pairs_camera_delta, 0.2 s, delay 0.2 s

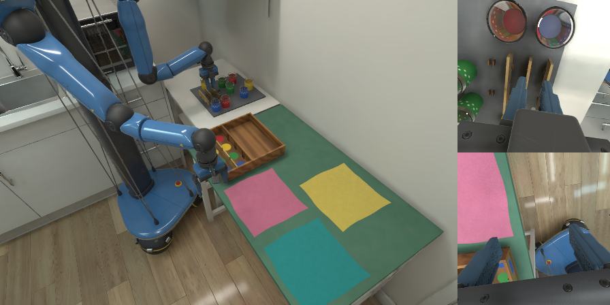R -61 119 952, 7 70 71, -86 40 -31, 94. L -103 -375 1501, 7 70 71, -87 39 -29, 22. Base. Camera 920, -7 -70 -71

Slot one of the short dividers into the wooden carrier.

R: position x=+0 y=+0 z=+0 | L: position x=-53 y=-25 z=+39 rotation rx=+0.4 ry=-0.2 rz=+0.1 | base forward=+0 left=+0 turn_left=+0.0
